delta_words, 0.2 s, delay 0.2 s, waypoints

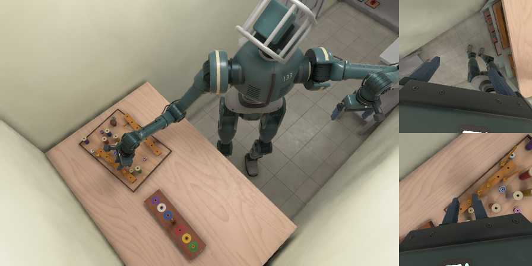R -399 1282 481, -47 87 -18, -36 1 93, 30. L 564 966 557, 0 100 0, -100 0 -3, 110. Base. Camera 1421, -1 89 45, 100 1 0

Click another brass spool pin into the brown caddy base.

R down 40 tipaway 0 close 11 L down 1 away 1 tipaway 0 B500500500
